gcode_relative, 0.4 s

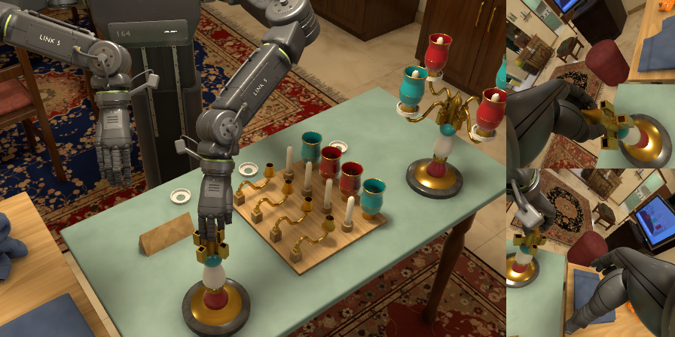R 575 -26 368, 0 0 -100, 100 0 0, 81, tips 13 -10 103, 18 89 104, 3 90 105, -11 90 102, -24 88 86. L 670 128 272, -2 0 -100, -98 18 2, 23, tips 14 -23 105, 20 -59 105, 4 -57 105, -8 -34 52, -18 -33 47. Base. Camera 1412 152 1090, -74 6 -67, 9 100 -1

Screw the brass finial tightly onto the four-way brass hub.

T1 G91 G1 X0.2 Y-0.8 Z-0.1
T2 G91 G1 X0.4 Y-0.2 Z0.3 A0.2 B-0.4 C6.2 S6.2
T2 M100 (thumb) 3.3 -10.4 -8.2
T2 M100 (index) -1.2 5.7 -2.2
T2 M100 (middle) -0.3 5.9 -4.1
T2 M100 (ring) 0.1 -0.7 -3.8
T2 M100 (little) 0.3 -1.8 -3.6
